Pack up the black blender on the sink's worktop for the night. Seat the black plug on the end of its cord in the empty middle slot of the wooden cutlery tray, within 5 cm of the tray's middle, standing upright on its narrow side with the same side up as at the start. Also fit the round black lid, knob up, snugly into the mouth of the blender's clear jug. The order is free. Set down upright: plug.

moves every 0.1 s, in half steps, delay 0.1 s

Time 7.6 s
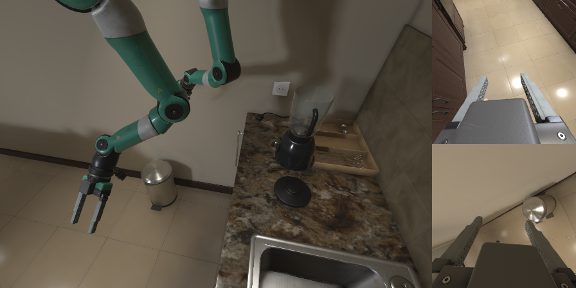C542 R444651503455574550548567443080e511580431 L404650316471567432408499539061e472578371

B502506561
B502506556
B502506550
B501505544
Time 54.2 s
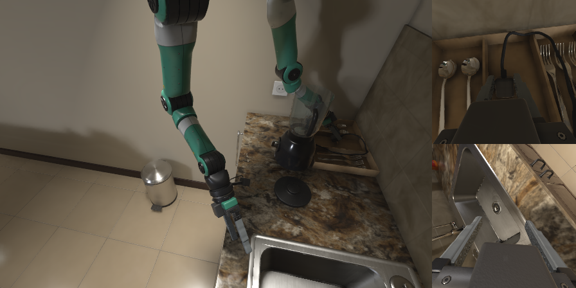C542 R520658308533574442466567566080e471587392 L658675448567573482475499403035e574588449

L487502509515508544500
L483504506515506544500
L482504504515504544500
L480504505515502544500
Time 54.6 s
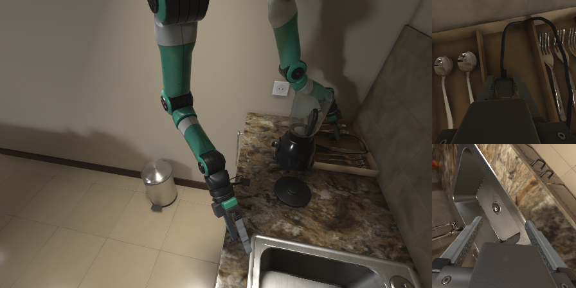C542 R520658308533574442466567566080e471587392 L657675449547587485470500405035e578587449

L478504504514500542500
L476504505512498538500
L477506503511498535500
L479506504507498528500
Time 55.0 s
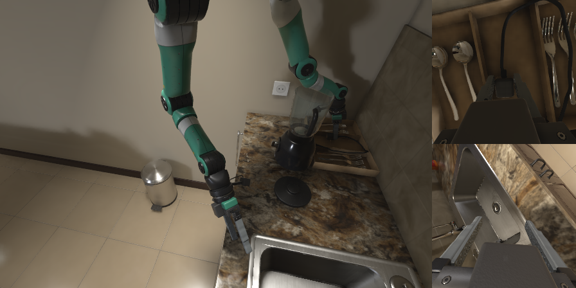C542 R520658308533574442466567566080e471587392 L653676450526596492470500405035e587583448

L485504501506498521500
hold
hold
hold
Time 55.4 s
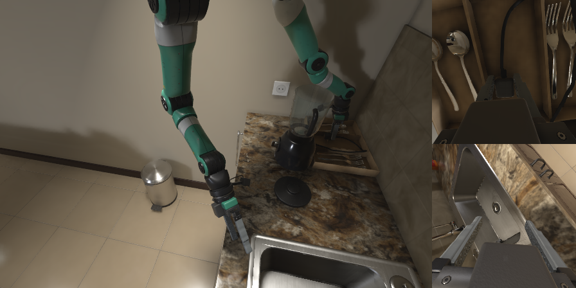C542 R520658308533574442466567566080e471587392 L651677450513599496471500404035e595578448

hold
hold
L500502500499500498508
L502504499498500496500
L504506500497500495500
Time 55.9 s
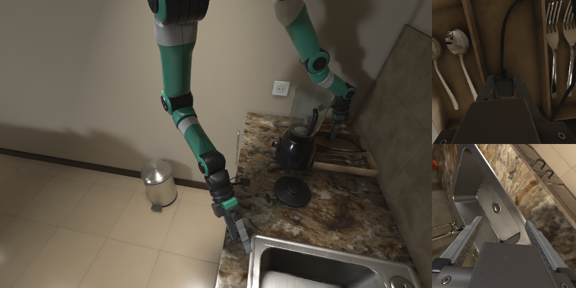C542 R520658308533574442466567566080e471587392 L651677450513599496471500404035e596577448

L508510498497500490500
L511512499496498488500
L511514499497498486508
L511516499497498486500
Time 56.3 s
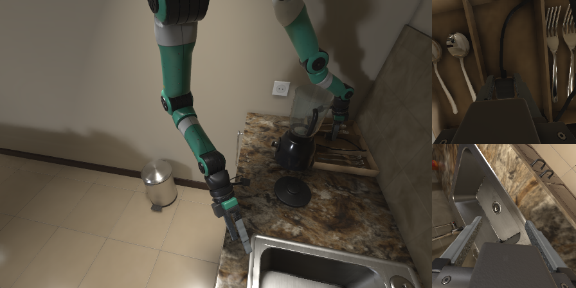C542 R520658308533574442466567566080e471587392 L652678450517598495472500404036e595578448

L508516498495498485500
L508516498495500485500
L508514498496500482500
L506512499496500482500
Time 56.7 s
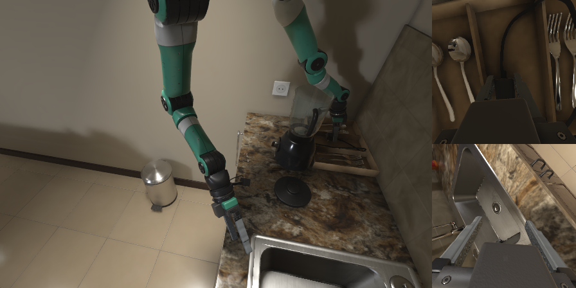C542 R520658308533574442466567566080e471587392 L654680449525596492472500404036e594578449

L506510499496500482500
L506510499496500482500
L506508499495500480500
L506508499495500480500
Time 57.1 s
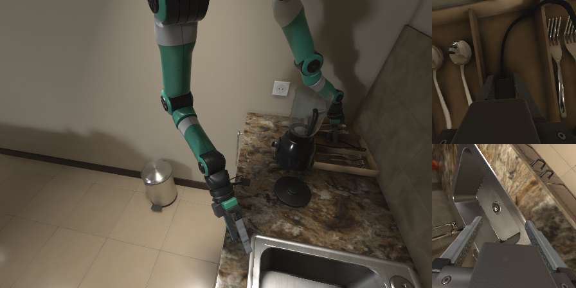C542 R520658308533574442466567566080e471587392 L655681449535593490472500404036e591580449

L504506500496500482500
L502506499496500487500
L502504499497500490500
L500502500498500492500
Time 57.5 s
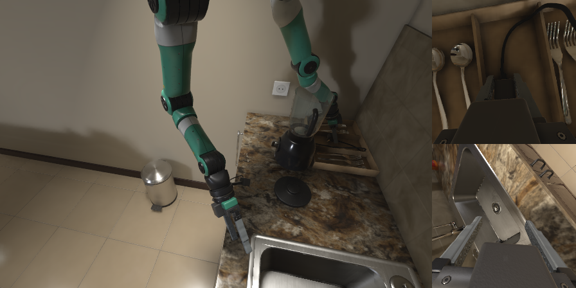C542 R520658308533574442466567566080e471587392 L656682449543589488473500404036e589582450

hold
L498502501
hold
hold
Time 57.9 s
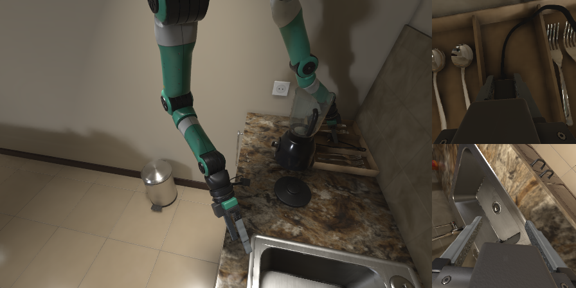C542 R520658308533574442466567566080e471587392 L657682449545588487473500404036e588582450

hold
L503498496502506499490
L507492492502514499500
L514484488503522496500
L521474485504528496500
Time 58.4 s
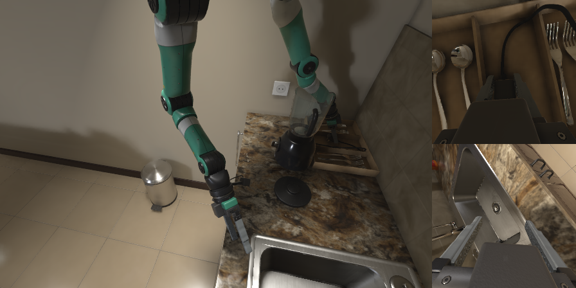C542 R520658308533574442466567566080e471587392 L657682449545588487471501404035e588582450

L527468482505536493500
L530464479505540493500
L533462477506544490500
L533460477504546491500
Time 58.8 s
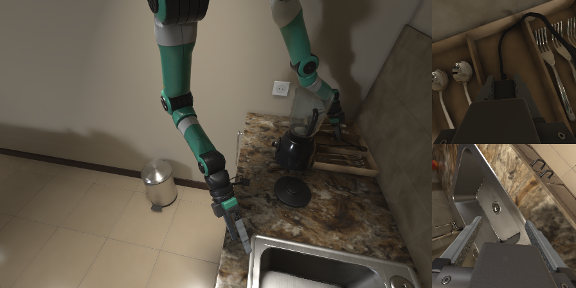C542 R520658308533574442466567566080e471587392 L660677446545587481455504411035e588582450

L533460477504546489500
L531460478504546489500
L528464479504542489500
L524468481503538492500
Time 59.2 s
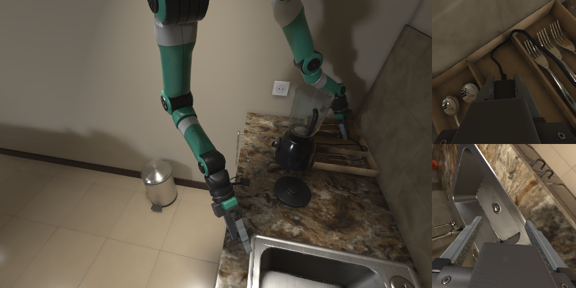C542 R520658308533574442466567566080e471587392 L666671443544586473435510425035e592579451

L520474486501532493500
L516478488502524495500
hold
hold
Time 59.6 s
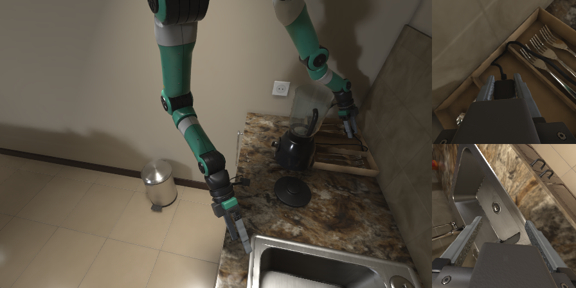C542 R520658308533574442466567566080e471587392 L669666441542584466422514439035e597576453

L501498497500504500500
hold
hold
hold
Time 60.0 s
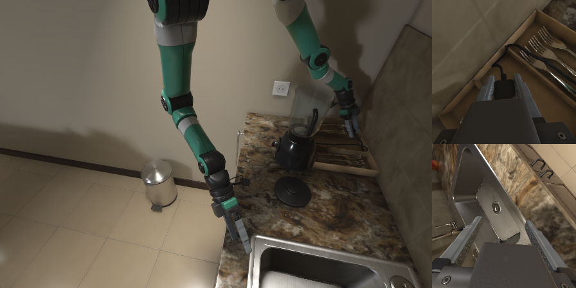C542 R520658308533574442466567566080e471587392 L670666440541584465420515441035e598575453

hold
R500504500 L499504498e500504500
R500518500e500518500 L499518498e500518500
R500536500e500536500 L499536498e501534502
R500550500e500550500 L499550498e503548501
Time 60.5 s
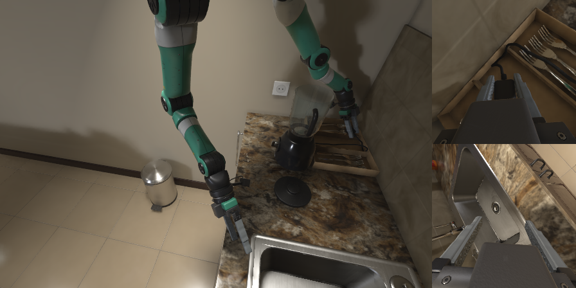C542 R520660308533574442466567566080e471588392 L670667440541584465420515441035e598576453

R500550500e500552500 L502550499e500552500
R500538500e500542500 L502540499e500542500
hold
hold
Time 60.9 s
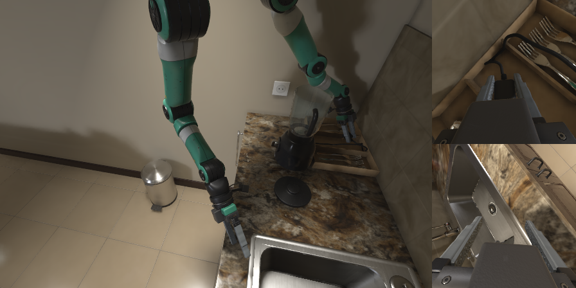C542 R520667308533574442466567566080e471595392 L669674440541584465420514442035e598583453

hold
R502502499
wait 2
L503500501497496499500
L499500503494492496500
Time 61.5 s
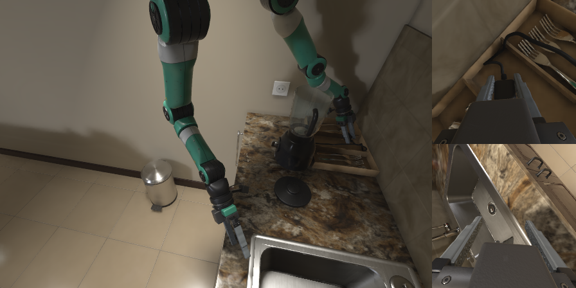C542 R520668308533574442466567566080e471596392 L669675440541584465420514442035e598585453

L496500506489484496500
L495500507484480495500
L491502509481476494500
L490502512478472491500
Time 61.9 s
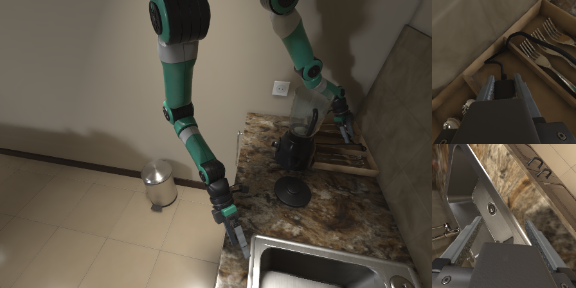C542 R520668308533574442466567566080e471596392 L669675441546581463425512435035e594587453

L486504512478470491500
L486504512479470488500
L486502512479470488500
L484502512480468487500
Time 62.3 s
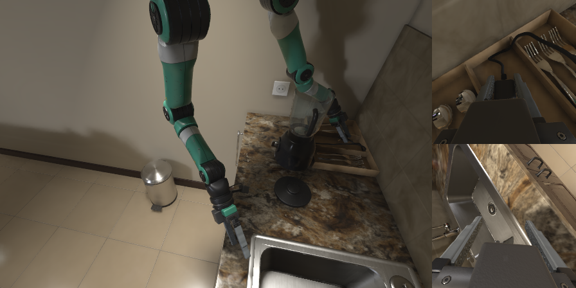C542 R520668308533574442466567566080e471596392 L667676443556574462437507422035e588591454

L485502514482468487500
L484504512484466486500
L485504514486466485500
L482504513488464486500
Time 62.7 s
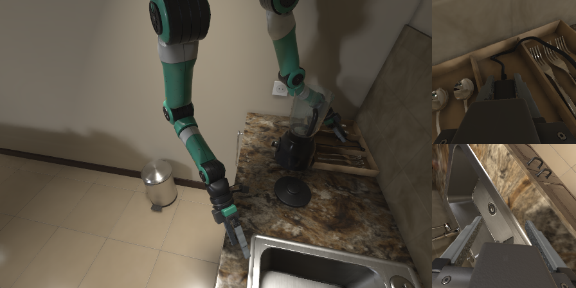C542 R520668308533574442466567566080e471596392 L664676445567565466452503412035e580595453

L483502515490462485500
L482502513492462484500
L482502513494464483500
R500500500 L482504513496468487500
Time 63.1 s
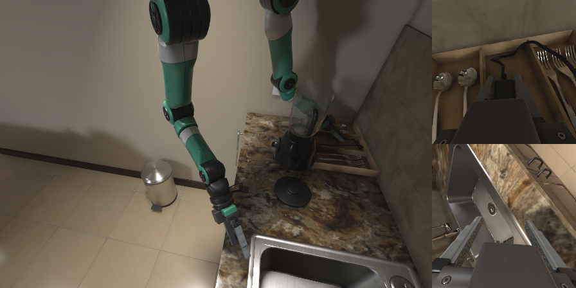C542 R520668308533574442466567566080e471596392 L662676447579557477471501404035e572598450

L485504510496474488500
L488504508496480493500
hold
hold
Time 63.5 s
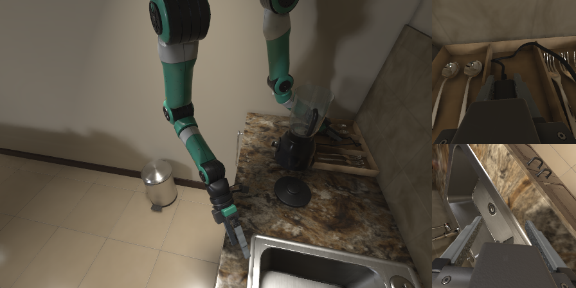C542 R520668308533574442466567566080e471596392 L659677448584552487485500401035e567599447

L498500501499498498500
hold
hold
hold
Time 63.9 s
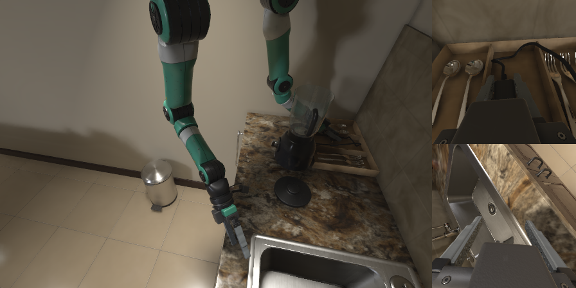C542 R520668308533574442466567566080e471596392 L659677449585551488487500401035e567599447

hold
L500500500500500500512
hold
hold
hold
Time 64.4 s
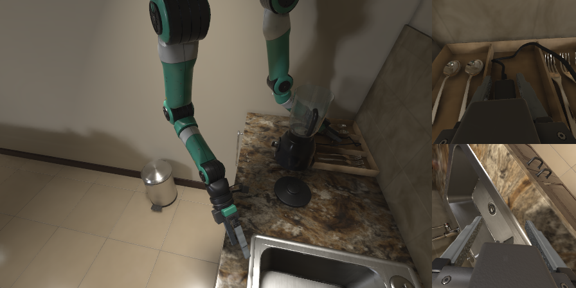C542 R520668308533574442466567566080e471596392 L659677449585551488487500401047e567599447

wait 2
L496488500501502502500
L488476504501504502503
L477460507500506504500
L466450512501506506500
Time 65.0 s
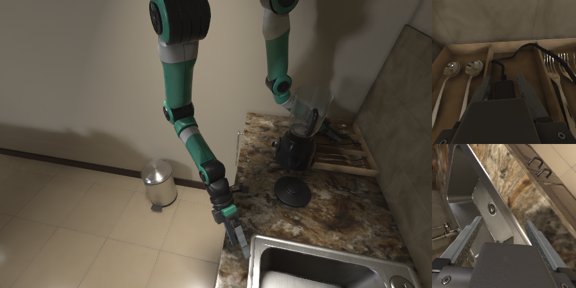C542 R520668308533574442466567566080e471596392 L658676449585552488486500401050e564600447

L452440520503504510508
L436432528502502513500
L426426535502498513506
L419426540502494513500
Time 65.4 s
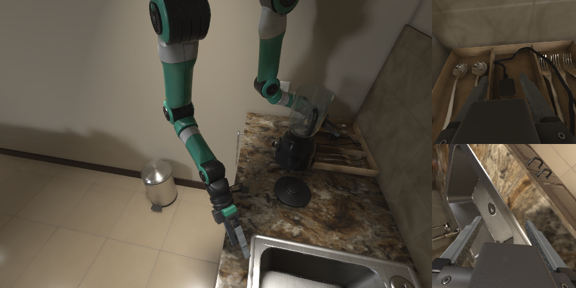C542 R520668308533574442466567566080e471596392 L652667451582555485482500402058e552601443

L419430540503488510500
L423438538502484508500
L435448535501482506500
L449462528499484503500
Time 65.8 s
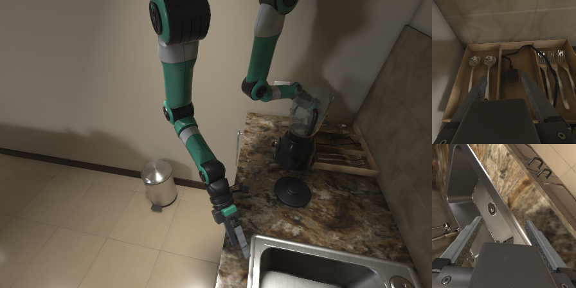C542 R520668308533574442466567566080e471596392 L639655457579560490487500401064e539600437

L467476519499488503503
L482488509500494500500
L493494504
hold
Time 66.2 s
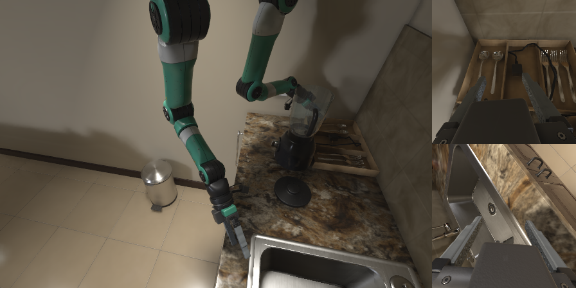C542 R520668308533574442466567566080e471596392 L633650461579562496495500400067e534598432

hold
hold
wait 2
R521488498495488503500 L502498513490486503500
R546476497488472508500 L504496525480472505500
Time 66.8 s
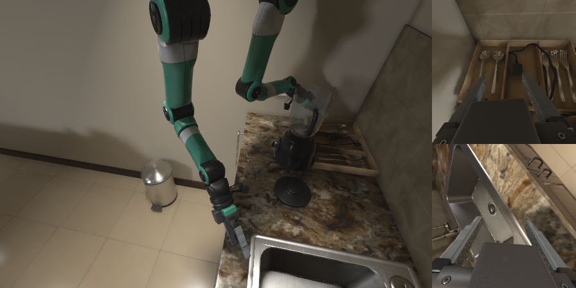C542 R520668308533574442466567566080e471596392 L632650461579561496495500400067e534598432

R572462497479452515500 L504492536472460507500
R589454500470438520497 L504490540470456506500
R600448504462428523500 L502490544469452504500
R607448509460424527495 L503490546468448503500
